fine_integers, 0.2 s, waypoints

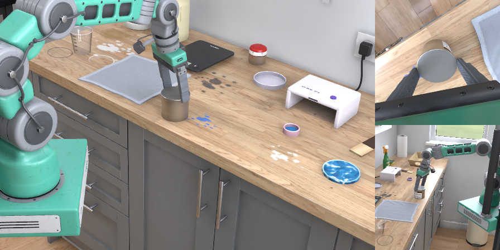R 424 354 991, 19 10 -98, -48 88 0, 85. Camera 312 -1114 1775, 9 85 -52, 100 -8 4
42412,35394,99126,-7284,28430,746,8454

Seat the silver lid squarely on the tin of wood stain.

42378,35371,98997,-7285,28444,804,9441
